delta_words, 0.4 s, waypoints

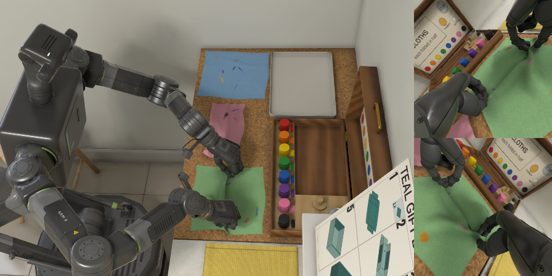R -64 1419 847, 0 100 0, 96 0 30, 6, tips 15 36 123, 23 57 124, 6 57 124, -10 40 64, -21 39 58. L -46 1420 1033, 3 100 -1, -93 3 38, 0, tips 16 -46 119, 22 -55 123, 6 -56 122, -9 -40 62, -21 -39 56. Base. Camera 1433, -6 77 64, 100 8 0

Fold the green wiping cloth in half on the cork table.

R right 1 down 2 near 1 tipright 1 close 6t501509498i500496500m500496499r500501498l500501498 L right 0 tipaway 0t499505503i500500501m500499501r499500496l500500497 B500500500
